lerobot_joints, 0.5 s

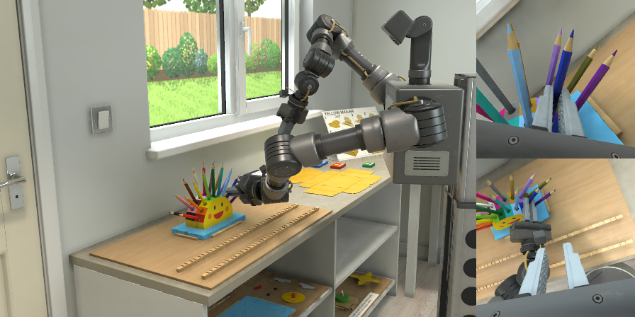R joints 135 13 -113 126 -69 8 51, 480 -130 313, 41 -9 -91, -50 -85 -14, 22. L joints 78 0 -129 80 28 -49 -135, 662 -119 114, 83 -52 -20, -47 -46 -75, 9. Torso joints 672. Base. Camera 284 1664 614, 19 -96 -20, -98 -19 -2
{"right_j1.pos": 134.6, "right_j2.pos": 12.8, "right_j3.pos": -112.9, "right_j4.pos": 126.1, "right_j5.pos": -68.9, "right_j6.pos": 7.5, "right_j7.pos": 51.0, "right_grip.pos": 20, "left_j1.pos": 78.5, "left_j2.pos": 0.4, "left_j3.pos": -128.8, "left_j4.pos": 79.9, "left_j5.pos": 28.5, "left_j6.pos": -49.4, "left_j7.pos": -134.6, "left_grip.pos": 8, "t1.pos": 671.6, "forward.pos": 0.0, "left.pos": 0.0, "turn_left.pos": 0.0}

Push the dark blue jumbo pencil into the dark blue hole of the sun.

{"right_j1.pos": 134.7, "right_j2.pos": 12.9, "right_j3.pos": -112.9, "right_j4.pos": 126.2, "right_j5.pos": -68.9, "right_j6.pos": 7.6, "right_j7.pos": 51.0, "right_grip.pos": 20, "left_j1.pos": 78.4, "left_j2.pos": 0.7, "left_j3.pos": -129.2, "left_j4.pos": 80.1, "left_j5.pos": 28.9, "left_j6.pos": -49.5, "left_j7.pos": -134.8, "left_grip.pos": 20, "t1.pos": 671.5, "forward.pos": 0.0, "left.pos": 0.0, "turn_left.pos": 0.0}
